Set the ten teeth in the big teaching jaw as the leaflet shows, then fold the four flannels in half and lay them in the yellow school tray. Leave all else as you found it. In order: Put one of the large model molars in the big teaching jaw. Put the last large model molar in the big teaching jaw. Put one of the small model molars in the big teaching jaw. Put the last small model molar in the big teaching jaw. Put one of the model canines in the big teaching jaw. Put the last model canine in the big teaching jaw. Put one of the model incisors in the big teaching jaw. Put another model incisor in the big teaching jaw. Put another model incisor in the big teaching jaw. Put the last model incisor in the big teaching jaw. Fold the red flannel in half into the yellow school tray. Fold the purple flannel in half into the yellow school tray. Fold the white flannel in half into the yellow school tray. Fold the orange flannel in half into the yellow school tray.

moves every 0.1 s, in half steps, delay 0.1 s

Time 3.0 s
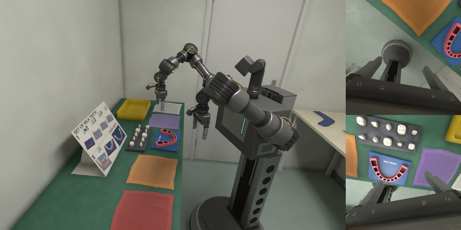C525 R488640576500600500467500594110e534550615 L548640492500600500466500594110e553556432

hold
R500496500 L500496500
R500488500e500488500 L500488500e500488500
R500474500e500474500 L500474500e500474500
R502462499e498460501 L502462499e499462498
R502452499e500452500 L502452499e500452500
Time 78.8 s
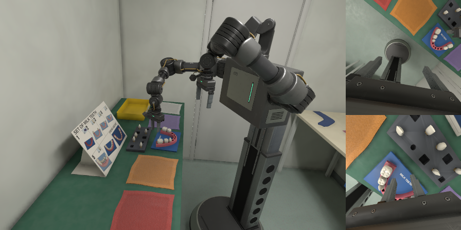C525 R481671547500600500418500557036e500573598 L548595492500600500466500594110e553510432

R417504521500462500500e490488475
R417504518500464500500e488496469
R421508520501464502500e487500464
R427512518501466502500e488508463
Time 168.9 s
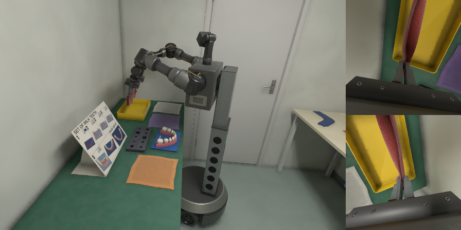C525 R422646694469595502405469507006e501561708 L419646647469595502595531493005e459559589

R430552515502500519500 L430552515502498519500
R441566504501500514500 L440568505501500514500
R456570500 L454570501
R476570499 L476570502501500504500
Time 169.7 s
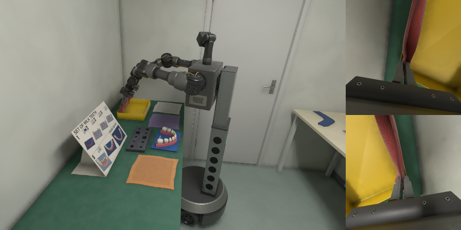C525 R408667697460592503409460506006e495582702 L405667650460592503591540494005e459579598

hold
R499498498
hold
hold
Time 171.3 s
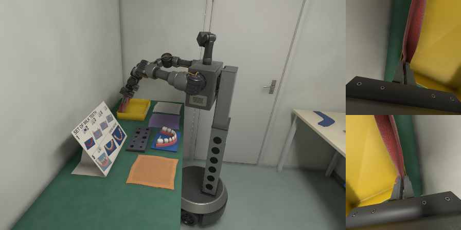C525 R408667697459591503409459506006e495582702 L405667650460592503591540494005e459579598

hold
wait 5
R504514499 L504514499
R510528500 L509526498
R520534499 L519534498
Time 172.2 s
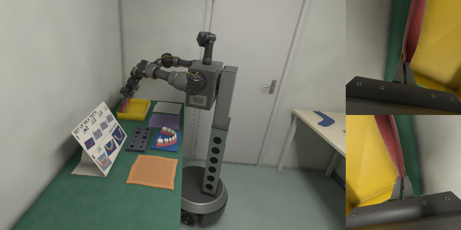C525 R408667697459591503409459506006e495582702 L405667650460592503591540494005e459580598

R527528499500500500500 L527528499
R534524498 L534526498500500500500e492516491
R536522497 L536522497e490524488
R536524497500500500500 L535524495
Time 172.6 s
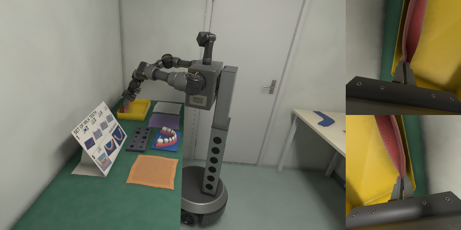C525 R413673696460591503409460506006e496584707 L410673650460592503591540494005e458582597

R534524498 L535524495500500500500
R534524498 L534524498
R534524498500500500500 L534522498499500498500
R534524498 L534524498
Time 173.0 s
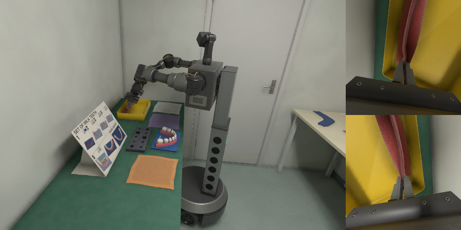C525 R419678696460592503409460506006e499585712 L416678649461592503592539494005e457586595

R534524498499500498500 L534524498
R534524498 L536524497
R535524495 L535524495500500500500
R534524498500500500500 L535524495
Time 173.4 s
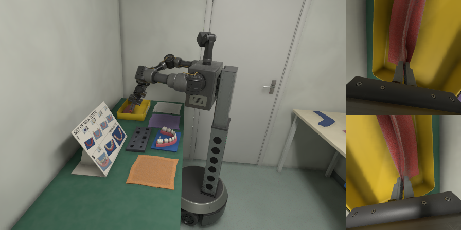C525 R426682695461592502408461506006e501586716 L423682649461592503592539494005e457588595

R536522497 L533524496
R534524498502500499500 L534524498500500500500
R534524498 L534524498
R534524498 L536524497499500498500
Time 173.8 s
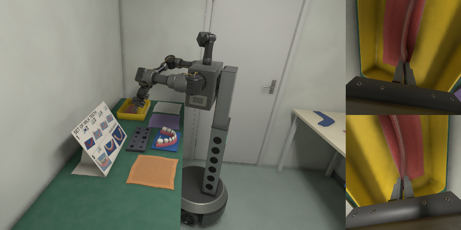C525 R433687695462592502408461506006e503588720 L429687648462592503592538494005e457591595

R534522498499500498500 L533522496
R523514500 L523514500
R510506500500500500500
hold
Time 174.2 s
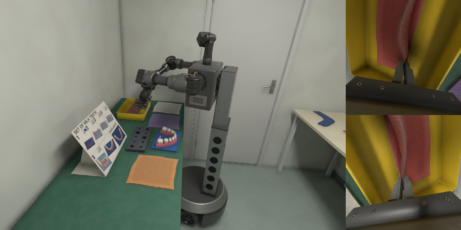C525 R438691694462593502408462507006e505590723 L435691648462593502592538493005e457594595

hold
hold
R501504502500500500522 L502504499500500500523
Le500498500
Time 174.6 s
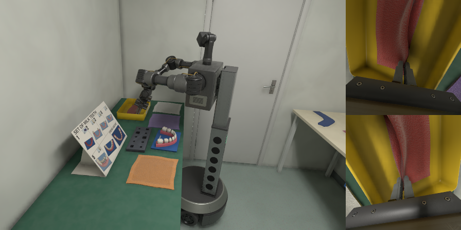C525 R438691694462593502408462506006e505590723 L435691648462593502592538494005e457594596

hold
R500502503
hold
hold
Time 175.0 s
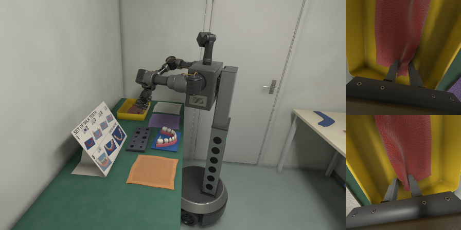C525 R439692695462593502408462507028e505591723 L436691648463593502592538493028e457594596

hold
hold
hold
hold
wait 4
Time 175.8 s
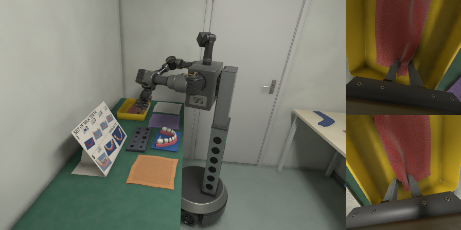C525 R439691695462593503408462506028e505591723 L436691648462593502592538494028e458594596

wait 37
R503498500 L502498499
R504494499 L504494499
R507478499 L507478499
R510462500 L510462500
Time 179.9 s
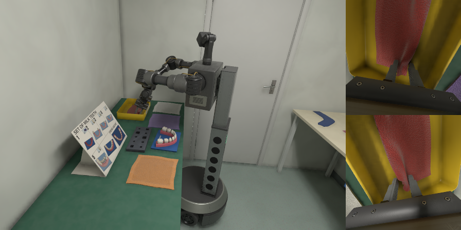C525 R439691695462593502408462506028e506590723 L436691648463593502592538493028e457593596

R513450500499500496500 L510450500500500497500
R513448497499500493500 L513448497499500493500
R513448497501500492500e500454497 L512448498499500493500e497456490
R513446497501500492500e502450496 L513446497498500491500
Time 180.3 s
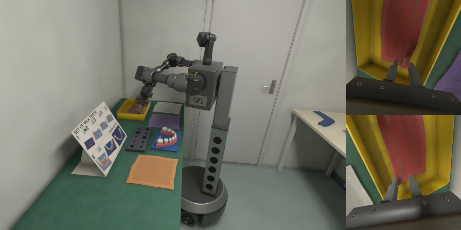C525 R441682694465594502407465507028e507584725 L438682648465594502593535493028e456588594

R515436496500500487500 L515436496498500488500
R516426495499500483500 L518426491499500483500
R517420492498500481500 L518420488499500480500e494436474
R517418489499500480500 L517418486499500480500e502424480
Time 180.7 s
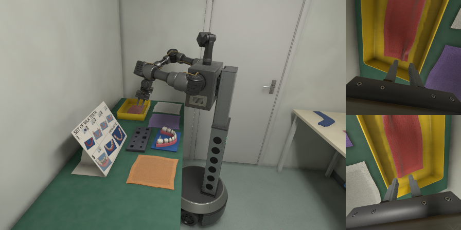C525 R444669694473596502404473507028e507575724 L441669647473596502596527493028e456579592

R518418491499500480500 L517418489498500481500e507424484
R518422493499500480500 L517424489498500481500e511426486
R513448494 L512448493e511448491
hold
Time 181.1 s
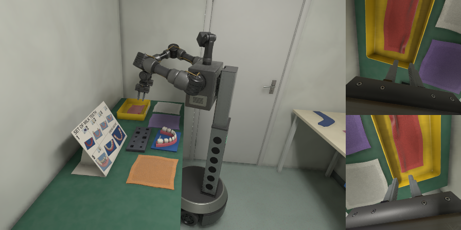C525 R447654692485599501401485507028e507564720 L444654645485599501599515493028e456565588

hold
hold
hold
hold
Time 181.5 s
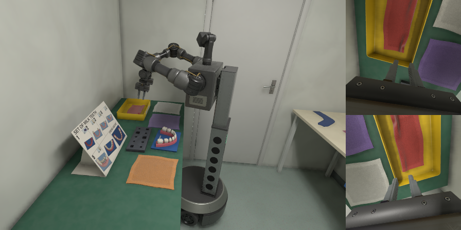C525 R448653692486599501401486507028e508562719 L444653645486599501599514493028e457561587

hold
R520508484500500497500 L522508482500500497500
R543516468499500496503 L543516468499500496503
R559522455498500494500 L558522454499500493500
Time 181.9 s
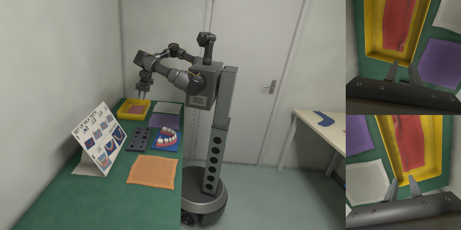C525 R450654690487599501401487507028e507562719 L447654643487599501599513493028e457562587

R560520454499500496505 L559520452501500494504
R560522454501500494500e496500495 L560520454501500494500
R559522455501500494500e494502492 L559522455499500496500
R559522455499500493500 L559522455498500494500
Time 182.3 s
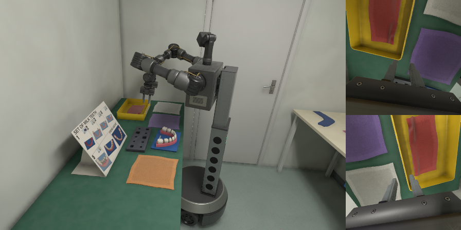C525 R461658682490599501401490507033e508563720 L458658634490599501599510493032e453564580

R559522455498500494503 L559522455498500494503
R559522455498500494500 L559522455499500493500e491510482
R559522455499500496500 L558522454
R558522454501500494500 L558522454499500493500
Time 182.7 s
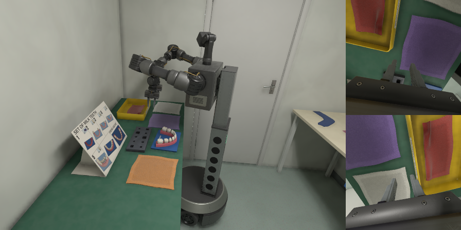C525 R472662673493600500400493507036e506565719 L469662626493600500600507493035e451566576

R557524456501500494503 L557524456499500493503
R548530461499500496500 L550530463
R542538469499500496500 L542540469
R537546473e482530481 L537546475499500498500
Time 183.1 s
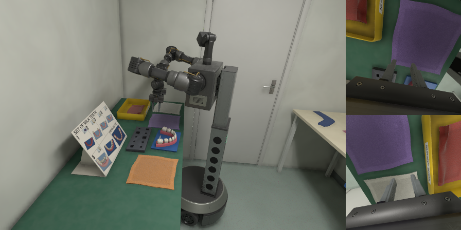C525 R482667665496600500400496507039e503568716 L479667618497600500600503493038e450570574

R535546477500500497503 L535546477500500497504
R534548475 L534546475499500496500
R534546475500500497500 L534546472
R535546474 L535546474
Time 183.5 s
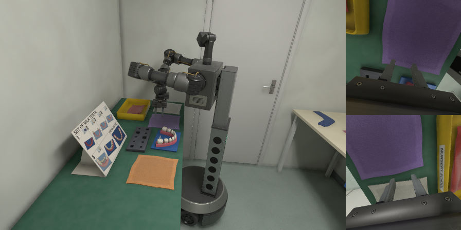C525 R489676661498600501400498507042e500574712 L486676613498600500600502493042e449578576

R535546474499500498503 L535546474500500497503e503540513
R534546475499500498500 L535546477e502544512
R534546475 L532546476
R523544484500500497500 L523546484
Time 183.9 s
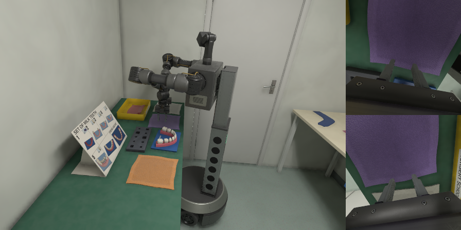C525 R495685656499600500400499507045e497583708 L492685609500600500600500493045e449586578

R511542494 L509542492
R502536499 L502536499
R498528501 L500528500
R500520500 L500520500
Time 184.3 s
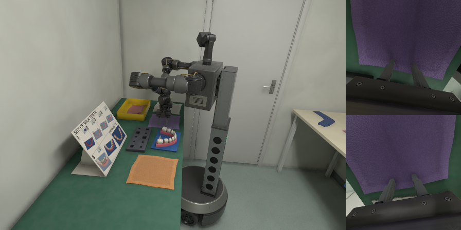C525 R497693654500600500400500507045e496590706 L494693607500600500600500493045e449595578

R500514500 L500514500
R500508500
hold
hold
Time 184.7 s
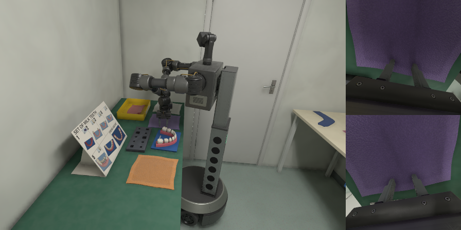C525 R497695654500600500400500507045e496593706 L494695607500600500600500493045e449597578

R500506500500500500491 L500506500499500498490
L500504500499500498490
L500504500500500500490
R500504500 L500504500500500500490
hold
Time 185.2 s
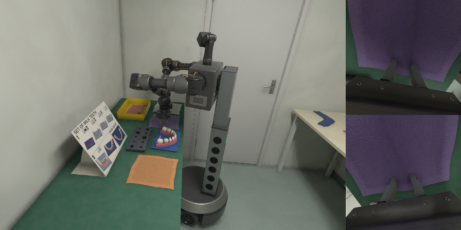C525 R497695654500600501400500507037e496593705 L494695607500600500600500493036e449597578

hold
hold
R500506500500500500492 L500504500500500500504
hold
hold
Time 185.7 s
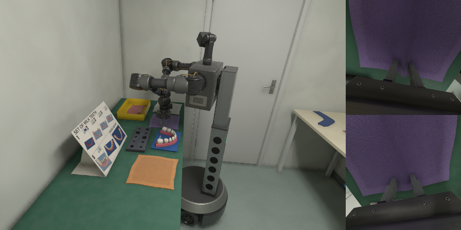C525 R497695654500600501400500507031e496593705 L494695607500600500600500493028e449597578

hold
hold
hold
R500500500 L500500500
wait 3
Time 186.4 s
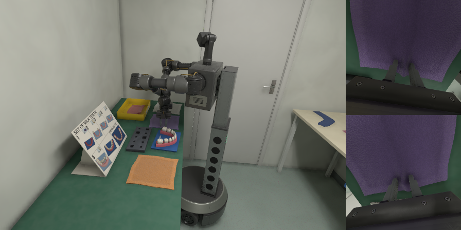C525 R497694654500600501400500507029e496593705 L494694607500600500600500493030e449597578

hold
R498504501 L498504501
R498508501500500500492 L498506501500500500490
L500506500500500500490
R498506501500500500491 L500506500500500500490
hold
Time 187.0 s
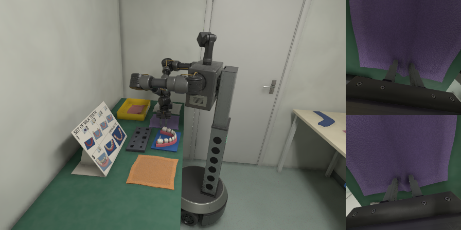C525 R497695654500600501400500507027e496593705 L494695607499600500600501493028e450597578

R498506501500500500492 L497506500500500500493
hold
R500506500500500500494 L498506501500500500494
hold
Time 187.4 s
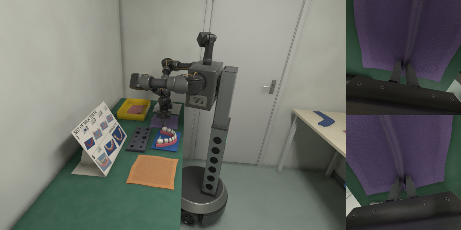C525 R497695654500600501400500507014e496593705 L494695607499600500600501493014e449597578

hold
hold
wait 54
R500494500 L497494500
R500482500 L497480500
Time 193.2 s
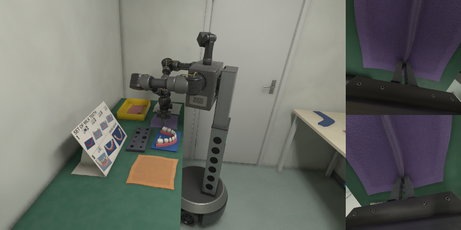C525 R497695654500600501400500507008e496593705 L494695607499600500600501493008e450597578

R498470501497500500495 L498470501500498500495
R499466498 L501466502
R500464500500500500500 L503466500
R502464499 L500464500
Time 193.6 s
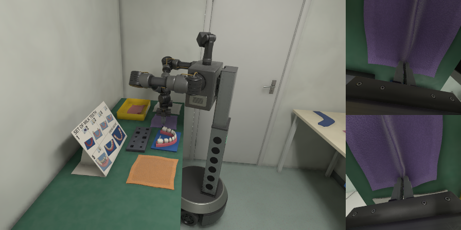C525 R497689654500600499400500507004e496589707 L494689607499600500600501493004e449593579

R500456500 L500456500
R500448500 L499448498
R500444500 L502442499
R503442500 L500442500
